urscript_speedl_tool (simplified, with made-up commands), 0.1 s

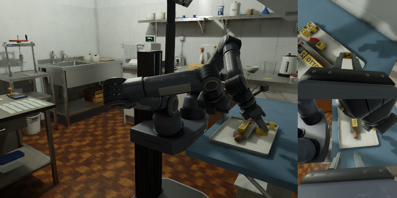R 273 307 815, 35 80 49, 81 0 -59, 39. L 479 365 849, 59 81 -1, -2 0 -100, 27. Base. Camera 456, 0 27 96, 100 0 0

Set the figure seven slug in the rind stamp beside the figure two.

right: speedl(in_tool([0.000, 0.000, 0.000, 0.00, 0.00, 0.00]), a=5)
right: rq_move(164)
left: speedl(in_tool([0.003, -0.061, 0.001, -0.41, 0.01, 0.61]), a=5)
left: rq_move(255)
set_base([0.000, 0.000, 0.00])
